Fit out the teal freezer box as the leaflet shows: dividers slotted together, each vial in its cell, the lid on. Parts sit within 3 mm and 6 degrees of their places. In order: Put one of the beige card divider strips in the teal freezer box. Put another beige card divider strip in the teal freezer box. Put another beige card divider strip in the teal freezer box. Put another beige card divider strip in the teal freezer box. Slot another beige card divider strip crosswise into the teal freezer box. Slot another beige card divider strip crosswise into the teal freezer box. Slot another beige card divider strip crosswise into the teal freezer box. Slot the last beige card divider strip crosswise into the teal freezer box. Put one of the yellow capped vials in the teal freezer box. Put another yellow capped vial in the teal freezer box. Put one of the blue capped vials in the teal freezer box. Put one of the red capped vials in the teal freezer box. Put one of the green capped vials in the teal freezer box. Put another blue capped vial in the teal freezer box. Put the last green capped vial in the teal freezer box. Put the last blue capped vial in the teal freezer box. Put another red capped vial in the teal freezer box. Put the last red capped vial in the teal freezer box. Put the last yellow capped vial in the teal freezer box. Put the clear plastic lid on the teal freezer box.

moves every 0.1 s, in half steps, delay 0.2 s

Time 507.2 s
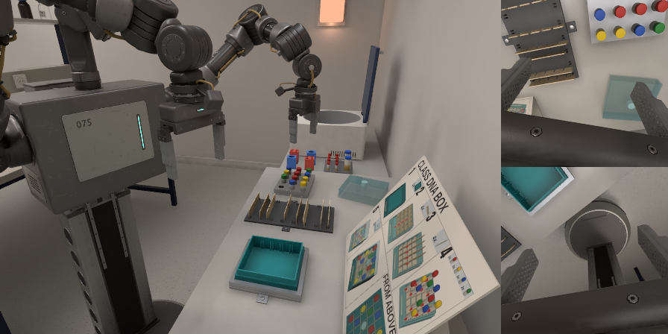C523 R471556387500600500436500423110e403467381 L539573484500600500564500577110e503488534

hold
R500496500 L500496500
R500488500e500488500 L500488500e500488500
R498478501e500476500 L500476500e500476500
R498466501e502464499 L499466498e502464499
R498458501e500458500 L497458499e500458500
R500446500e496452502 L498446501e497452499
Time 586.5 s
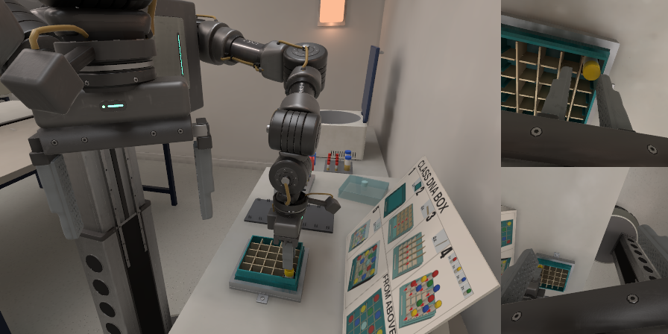C523 R472538312500600500403500477110e418456286 L518611387501600500473500404028e533515440

L533504631e559494614
L531504630e550490614
L528502629
L528502629
L532502632
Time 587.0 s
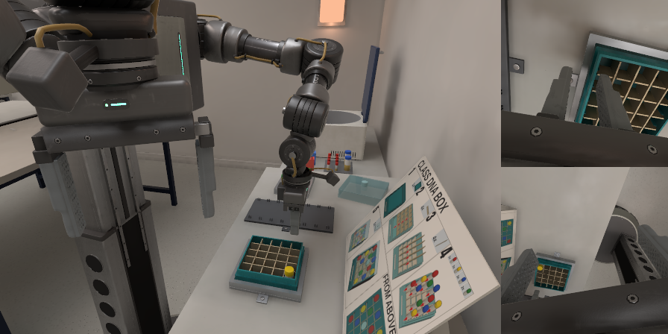C523 R473538312500600500403500477110e418456286 L525612416501600499473500404028e545514463

L533504631
L533504631e507486631
L531504630
L530502628
L528502629
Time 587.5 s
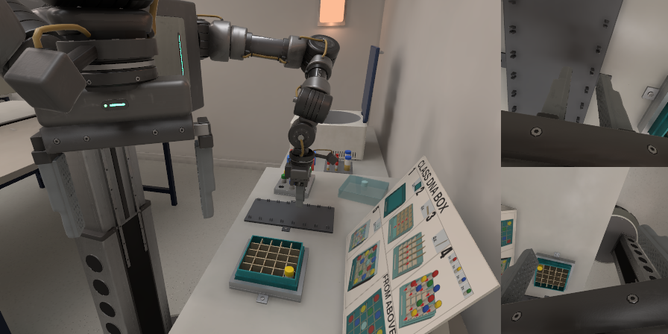C523 R473538312500600500403500477110e418456286 L533612450500600500473500404028e551512496

L531502630
L532502632e458482626
L531504630e452480613
L529502620
L522500595
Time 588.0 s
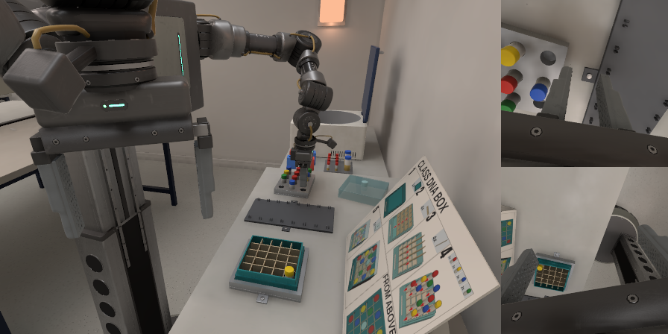C523 R473538312500600500403500477110e418456286 L541613484500600500473500404028e543509531

L514500565
L508500529
L503500507
hold
hold
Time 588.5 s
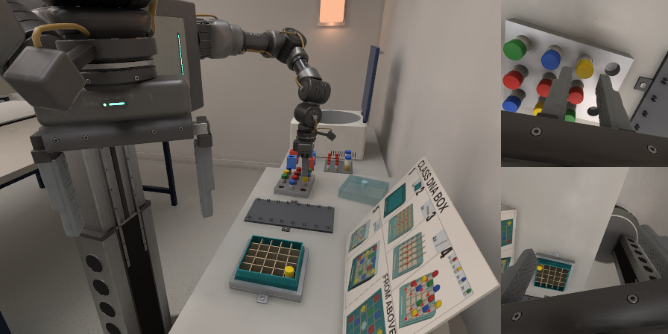C523 R472538312500600500403500477110e418456286 L545613502500600500473500404028e534506549

L500500500
L500508500
L500518500
L500526500
L502526499
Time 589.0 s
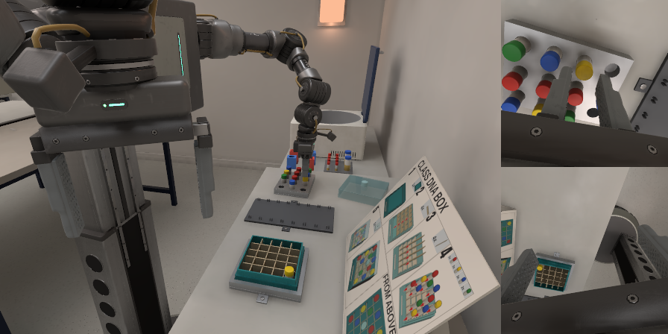C523 R472538312500600500403500477110e418456286 L545614502500600500473500404028e534506549

L500522500
hold
hold
hold
L500500500500502500486
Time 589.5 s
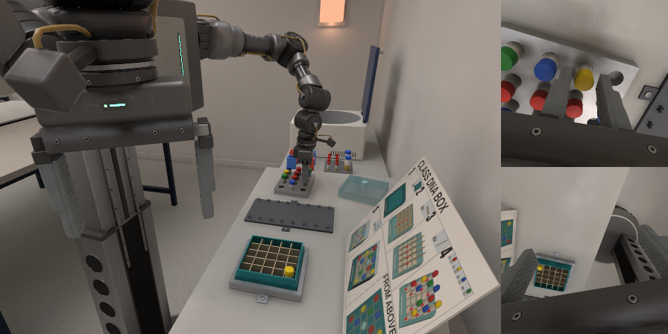C523 R473538312500600500403500477110e418456286 L545619502500600500473500404028e534510547

hold
hold
hold
hold
hold
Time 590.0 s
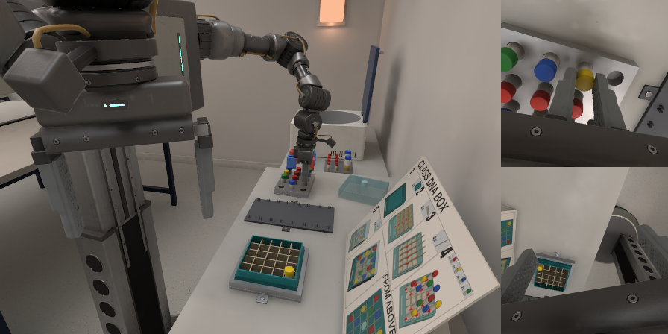C523 R473538312500600500403500477110e418456286 L545619502500600500472500404019e534510547

L500500500500500500494
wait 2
L500468500
L499436498
L494420485e500452506
L482426467
L465454428
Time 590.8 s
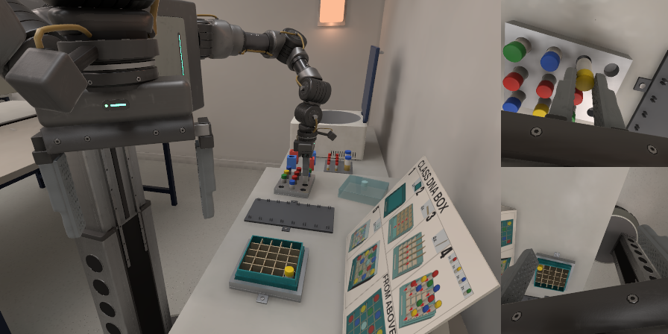C523 R473538312500600500403500477110e418456286 L545611501501600500472500404019e533506549

L451484395
L443500374
L441500371e559514362
L439500370e550514345
L439500371e537514339
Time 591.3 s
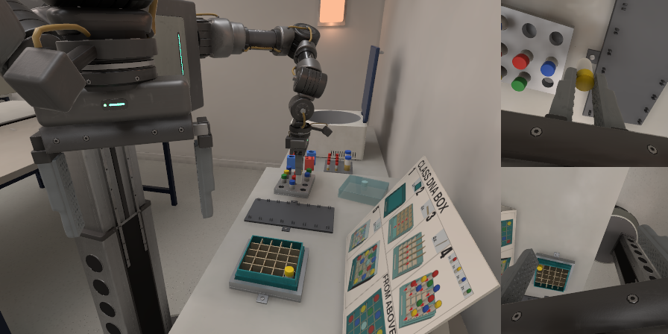C523 R473538312500600500403500477110e418456286 L535603479500600500472500404019e543503534

L438500372e523514338
L438502374e509514340
L439500371e494514342
L440500373e479514346
L440500373e469510355
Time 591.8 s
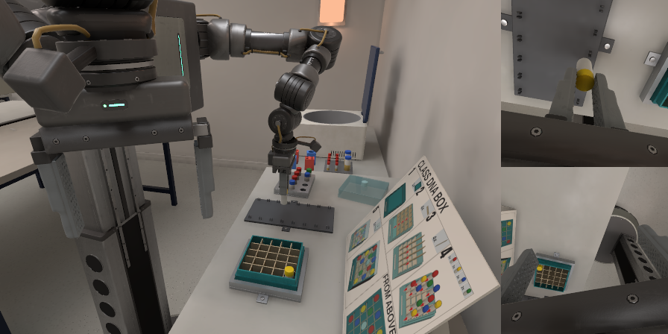C523 R473538312500600500403500477110e418456287 L519603445500600500472500404019e551506493

L441500375e460508363
L438500374e451498369
L438500374e437486366
L441500375e431486377
L446500382e431498397
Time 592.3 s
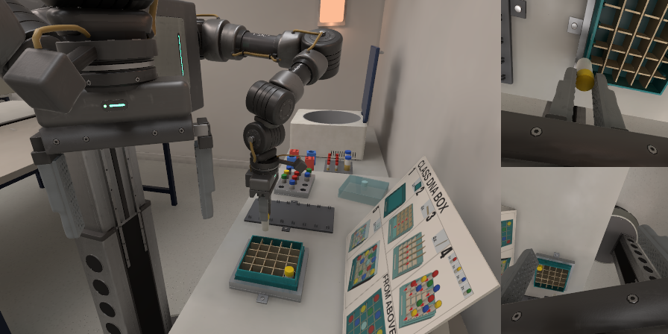C523 R473538312500600500403500477110e418456287 L504604413500600500472500404019e543509455

L453500405e442504424
L468498435
L486500471
L497500493
hold
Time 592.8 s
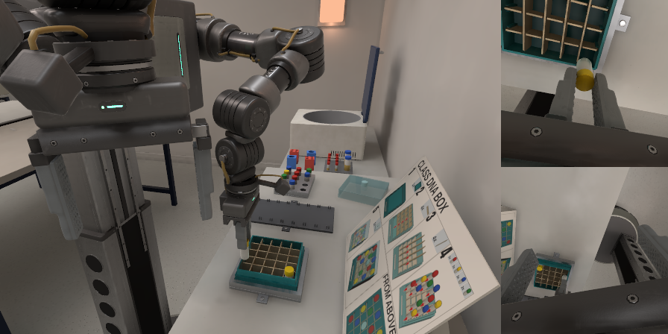C523 R472538312500600500403500477110e418456286 L492604388500600500472500404019e527507431

hold
hold
L502514499500498500500
L503528501
L503534501
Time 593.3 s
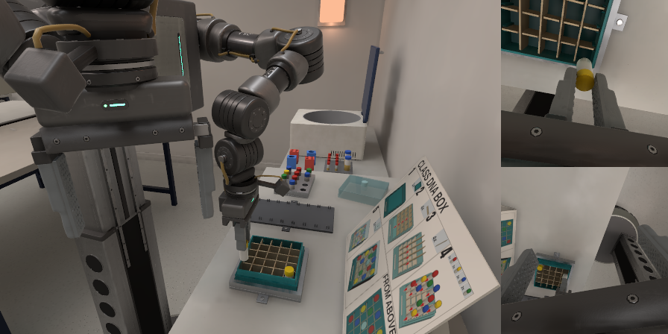C523 R473538312500600500403500477110e418456286 L492604388500600500472500404019e526507430

L503532501
L501538502
L500542500e493540503
L499536498e494542507
L500526500e497534508
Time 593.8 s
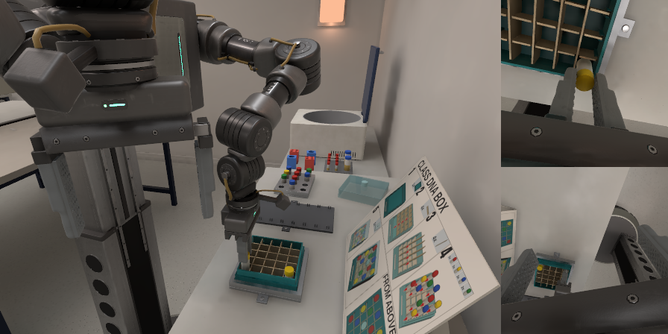C523 R473538312500600500403500477110e418456286 L493613388500600500473500404019e525514430

L501514502
hold
hold
hold
L501502502502500499510
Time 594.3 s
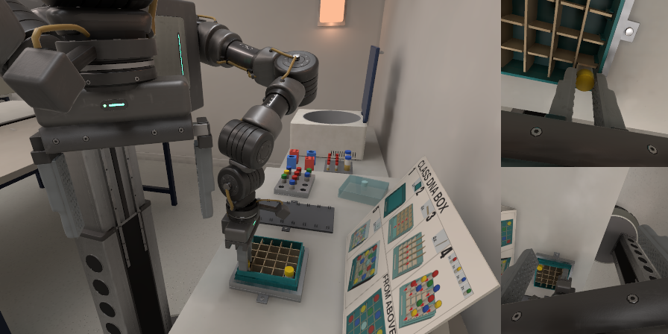C523 R472538312500600500403500477110e418456286 L493618388500600500473500404019e524520431

L501502502500500500509
hold
hold
hold
hold
hold
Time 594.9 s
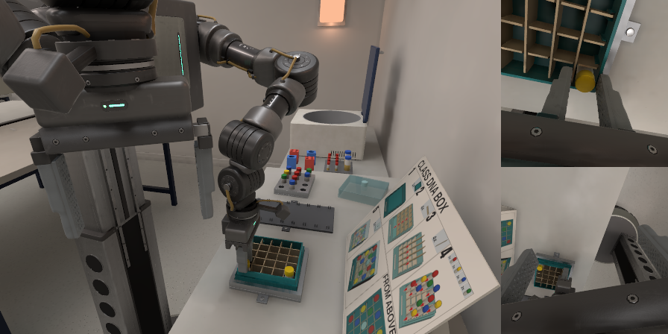C523 R473538312500600500403500477110e418456286 L493618388500600500473500404028e525521431

hold
L500478500
L502460506
L513464536
L525482570
L538496601
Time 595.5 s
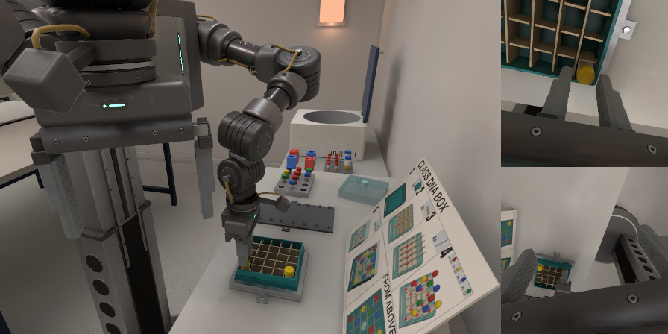C523 R473538312500600500403500477110e418456286 L493613389500600499473500404028e526518432

L547502623
L549504631
L549502631e557490615
L549502631
L547502628
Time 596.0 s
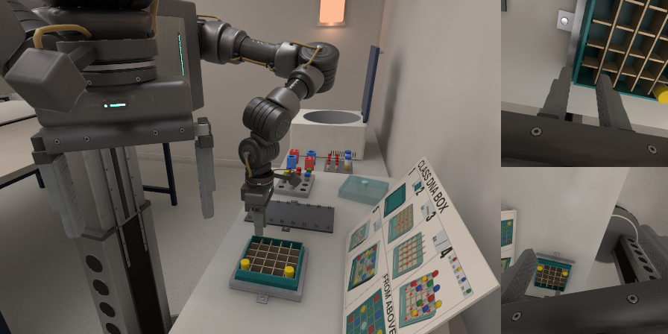C523 R473538312500600500403500477110e418456286 L503612417500600499473499404028e540516453

L545504628
L548504630
L549502631
L549502631e497480658
L548502630
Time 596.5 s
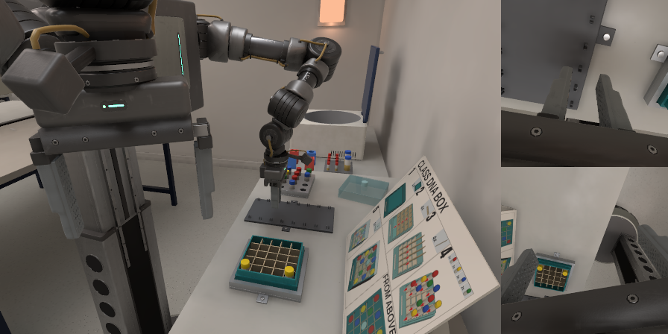C523 R473538312500600500403500477110e418456286 L516613451500600499473499404028e550514488

L550502629
L546502626
L545502622e437494650
L535502598
L523502566
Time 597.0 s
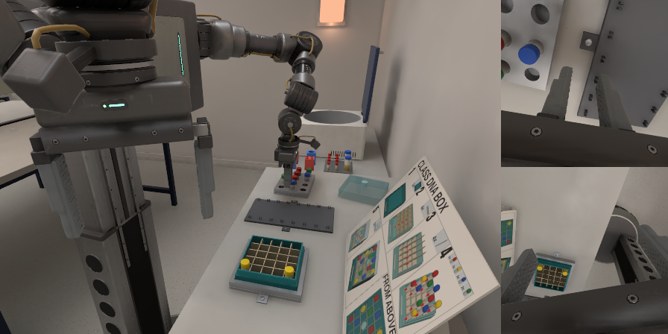C523 R473538312500600500403500477110e418456286 L529613487500600499473499404028e540510537

L513500531502502499500
hold
hold
hold
hold
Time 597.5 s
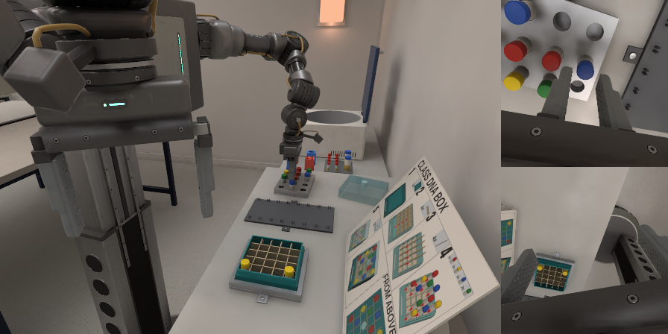C523 R473538312500600500403500477110e418456286 L533613496500600500473500404028e535509546

L499512503
L500524500
L499528498
L500524500
L500514500
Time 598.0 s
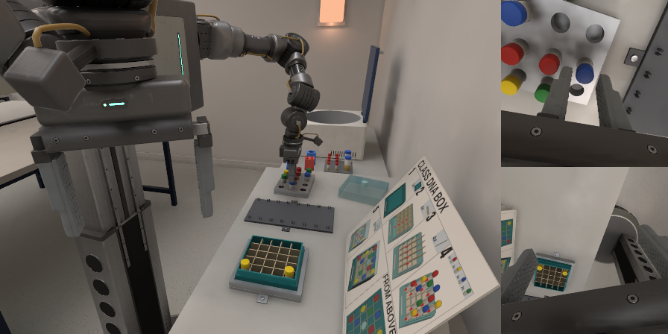C523 R472538312500600500403500477110e418456286 L532617496500600500473500404028e535510546

hold
hold
L500500500500500500486
hold
hold
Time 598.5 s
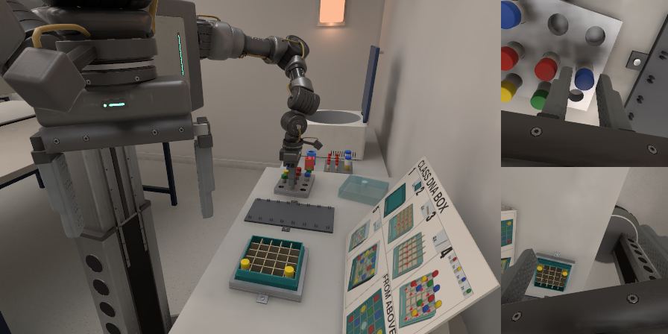C523 R473538312500600500403500477110e418456286 L532619496500600500473500404026e535513545

hold
hold
L500500500500500500494
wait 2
L500474500
L499444498
L496424491
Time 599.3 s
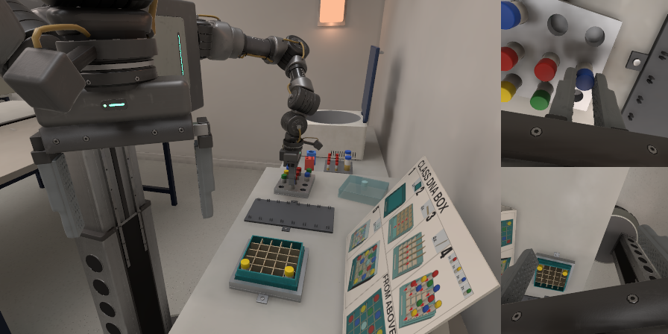C523 R473538312500600500403500477110e418456286 L533619496500600500473500404019e535513545

L492424475e514454487
L484448437e541470442
L475478400e560494390
L470496378e564508358
L470500372
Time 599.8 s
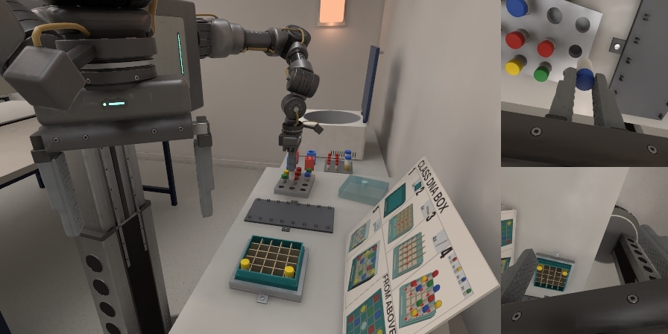C523 R472538313500600500403500477110e418456286 L530603487500600500473500404019e542504535

L467500371
L465502371
L464500374
L466500373e502504356
L469500374e490504363
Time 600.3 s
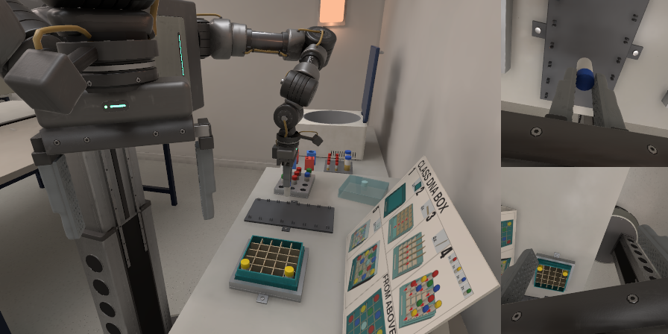C523 R473538312500600500403500477110e418456286 L523603458500600501473501404019e551507504

L468500372e481502367
L469500374
L468500372
L467500375
L467500375
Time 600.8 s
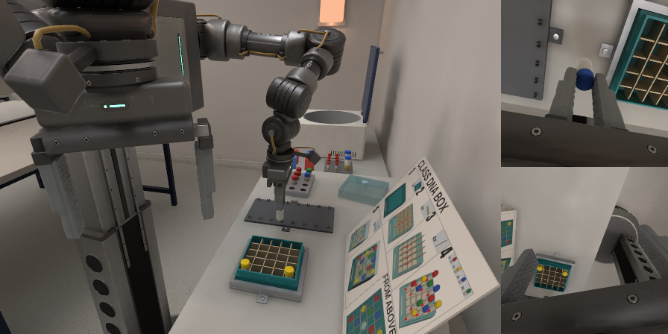C523 R473538312500600500403500477110e418457287 L515603425500600501473501404019e548508468

L469500379
L471500384
L477500408
L485500439
L495500472
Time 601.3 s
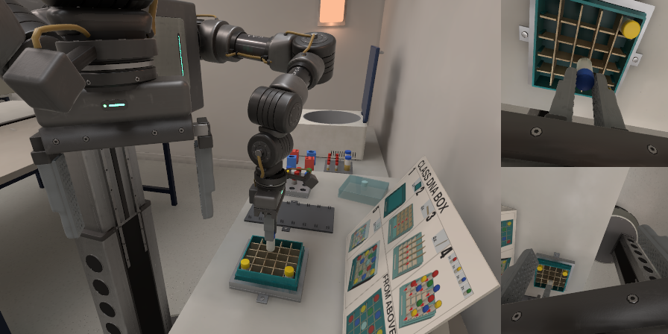C523 R473538312500600500403500477110e418456287 L507604393500600501473501404019e534510440

L500500494
hold
hold
hold
L497514499500498500500
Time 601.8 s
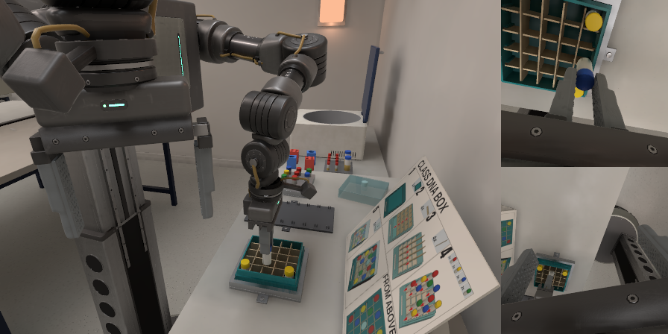C523 R473538312500600500403500477110e418457287 L505604385500600500473500404019e529510434

L498528501e495512498
L501534502
L503532501
L500538500
L498540501
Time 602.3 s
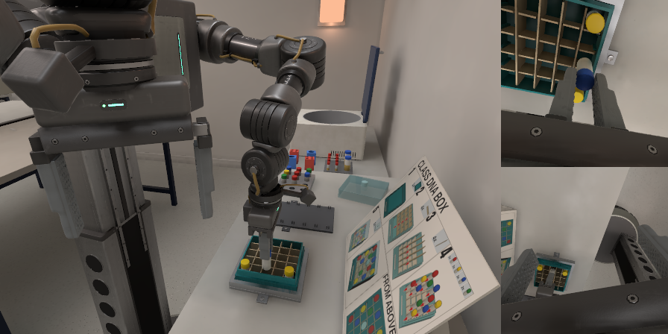C523 R473538312500600500403500477110e418456286 L505609385500600500473500404019e528514433

L500536500
L500528500
hold
hold
hold
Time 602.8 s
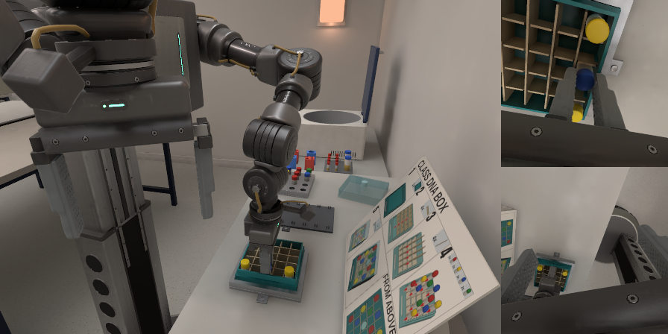C523 R473538312500600500403500477110e418456286 L505617385500600500474500404019e526519433

L501502502500500500510
L500502500500500500509
hold
hold
hold
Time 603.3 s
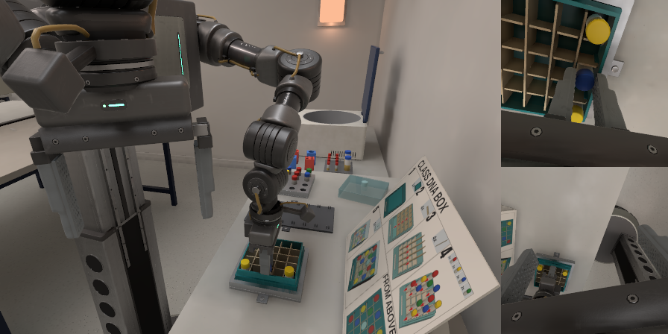C523 R473538312500600500403500477110e418456286 L505618385500600500473500404027e527519433

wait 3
L501478502
L501460508
L508464534
L517482567
L527496599
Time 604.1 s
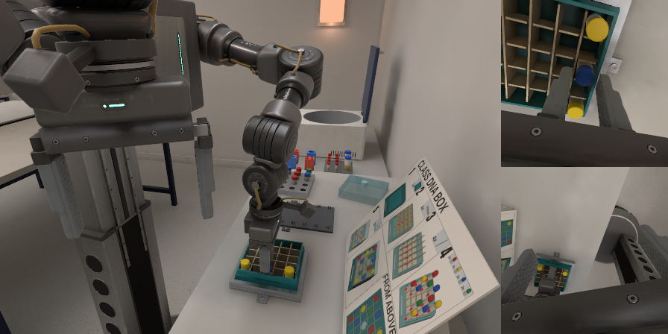C523 R473538312500600500403500477110e418456286 L505614385500600500473500404028e528517434

L533500621
L535502631e560490607
L533502631
L533502631
L533504631
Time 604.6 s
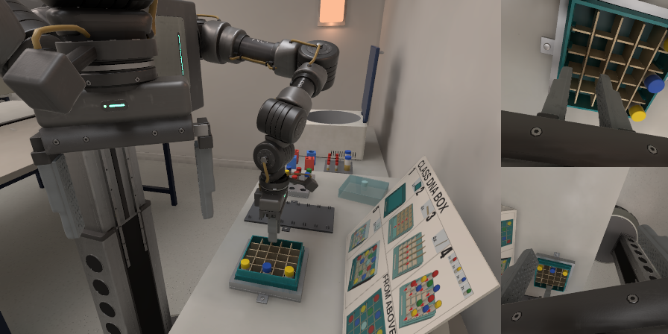C523 R473538312500600500403500477110e418456286 L511612410500600500473500404028e541515454

L533504629
L533504631
L533502631e510486637
L533502631
L533502631
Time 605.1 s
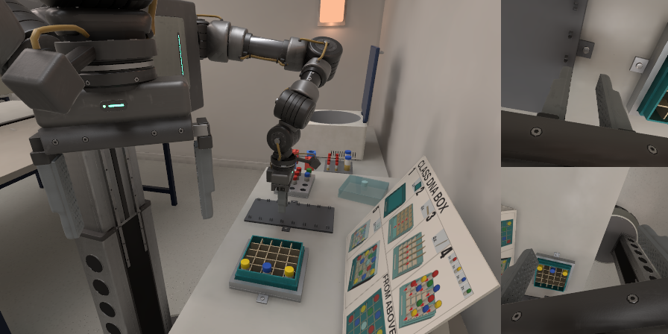C523 R473538312500600500403500477110e418456286 L520612443500600500473500404028e550514487

L533502629
L535502629
L533502631e449480643
L532504628e436488637
L531502619e428494628
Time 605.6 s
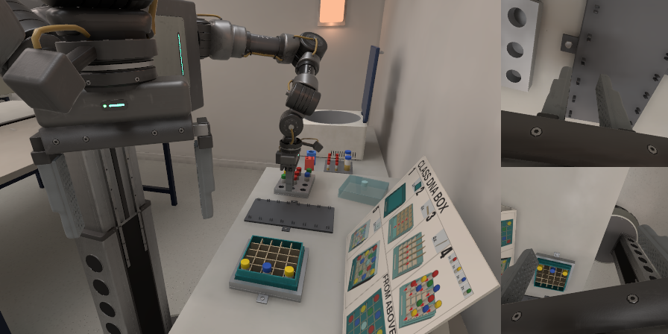C523 R473538312500600500403500477110e418456286 L529613477500600500473500404028e545510526

L525500596
L516500565
L509500531
hold
hold
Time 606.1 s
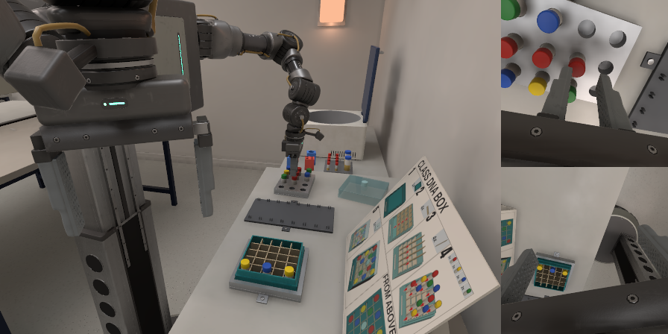C523 R472538313500600500403500477110e418456286 L535613504500600500473500404028e530508553

hold
hold
L501512502
L500524500
L502530499
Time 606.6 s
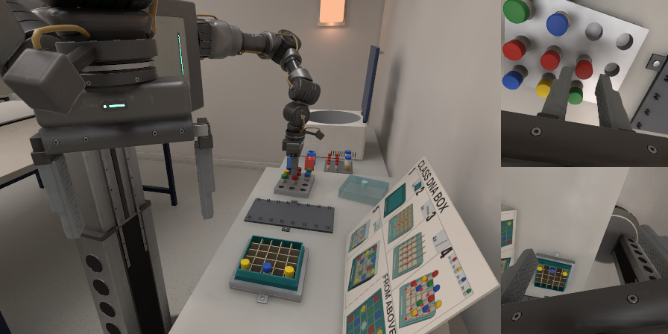C523 R473538312500600500403500477110e418456286 L536613505500600500473500404028e529508554

L502526499
L500514500
hold
L498500501
L500500500500500500486
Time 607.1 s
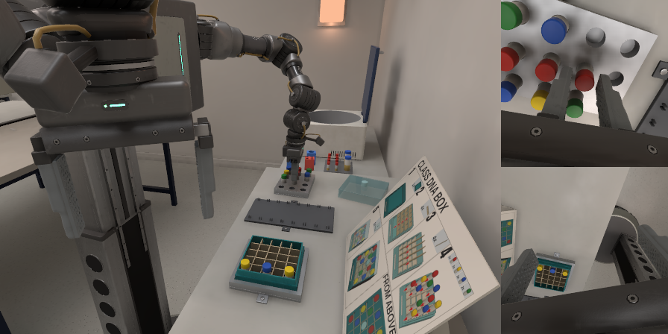C523 R473538312500600500403500477110e418456286 L536619505500600500473500404028e530511553

L500500500
hold
hold
hold
hold
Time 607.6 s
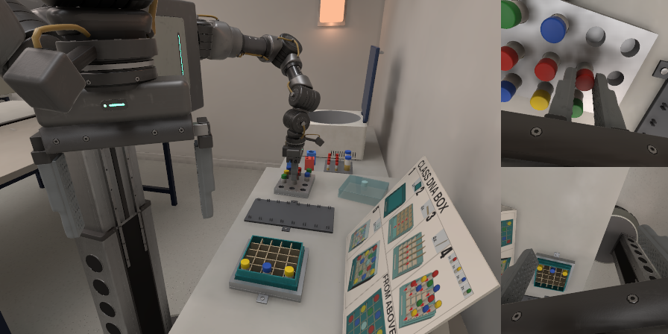C523 R473538312500600500403500477110e418456286 L536619505500600500473500404019e530511553

L500472500500500500494
L499442498
L497422488
L494424470e513460490
L487450432e544476445
L479478394e570494399
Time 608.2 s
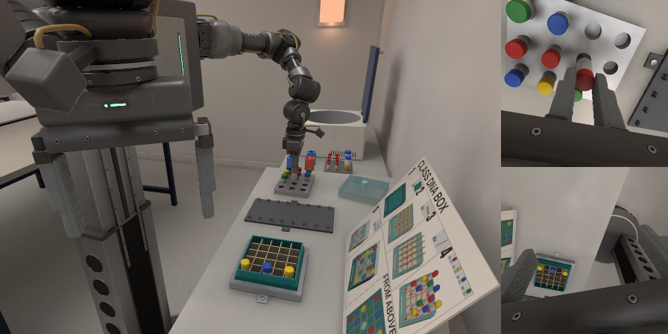C523 R473538312500600500403500477110e418456286 L536610504500600500473500404019e529506555

L475498369e579512367
L474502366e570514358
L473502368e556514355
L471500369e544512351
L470500367e530510344
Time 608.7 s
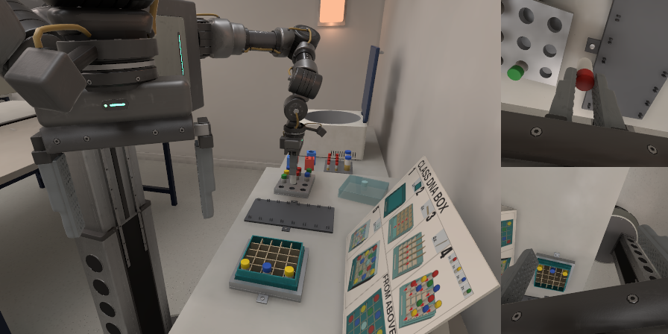C523 R473538312500600500403500477110e418456286 L531603478500600500473500404019e544505530

L470500367
L474500370
L475500367
L475500367
L474500370
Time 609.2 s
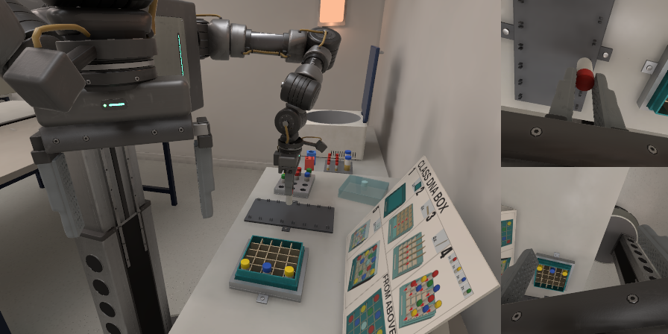C523 R473538312500600500403500477110e418456287 L524603445500600500473500404019e551507491

L472500371e464504374
L473500373e459498383
L474500372
L474500376
L479500403
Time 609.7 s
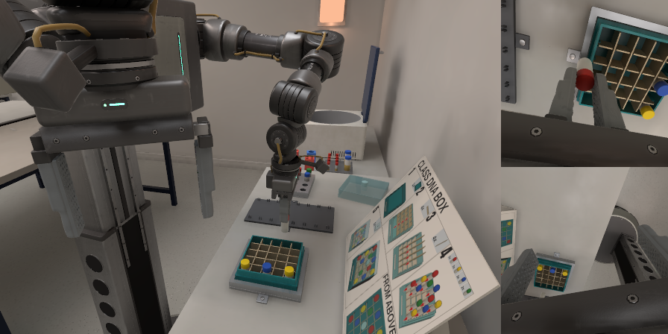C523 R473538312500600500403500477110e418456286 L517604411500600501473501404019e544509458

L486500436
L497500471
hold
hold
L501500502
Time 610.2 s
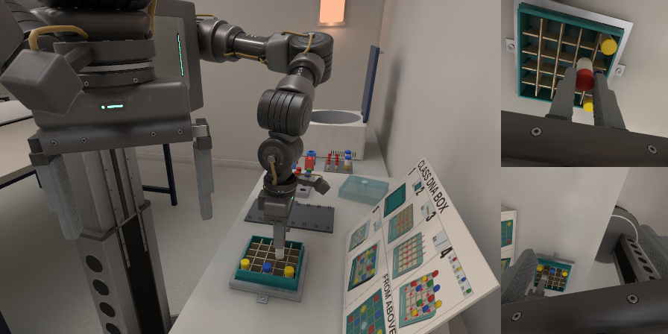C523 R472538312500600500403500477110e418456286 L512604389500600500473500404019e534510440

hold
L497508499
L500520500
L501530502
L501534502
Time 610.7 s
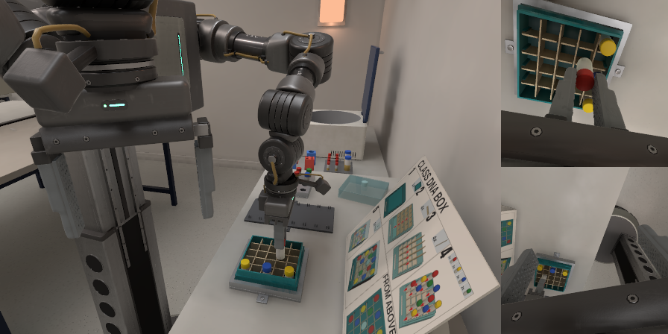C523 R473538312500600500403500477110e418456286 L513604389500600500473500404019e534510440

L500536500
L500540500
L498540501
L500532500
L501520502
